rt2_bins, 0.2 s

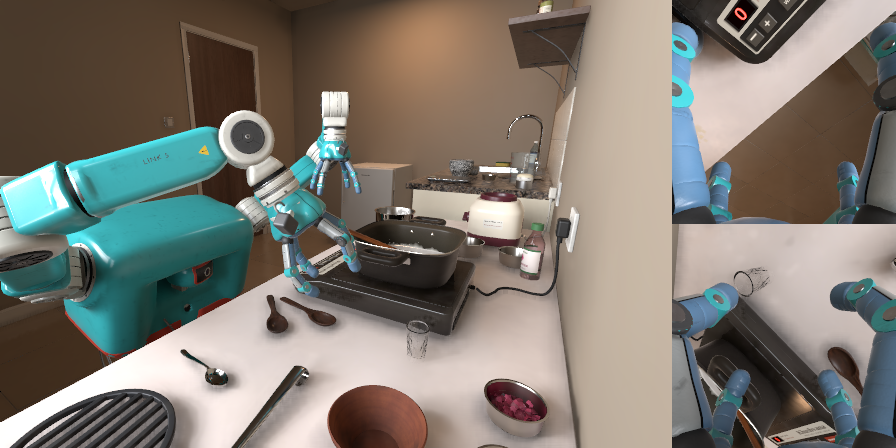R 638 -105 174, 44 29 -85, -89 25 -38, 80, tips 0 -47 123, 47 0 123, 0 47 123, -47 0 123. L 413 277 228, 0 0 -100, 0 -100 0, 126, tips 0 73 123, 73 0 123, 0 -73 123, -73 0 123. Camera 875 -490 360, -50 83 -25, 86 51 0

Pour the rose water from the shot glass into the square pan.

0 115 115 134 128 128 128 81 128 127 128 129 128 128 128 129 128 127 128 128 128 128 128 128 128 128 0 128 128 128 128 128 128 128 128 128 128 128 128
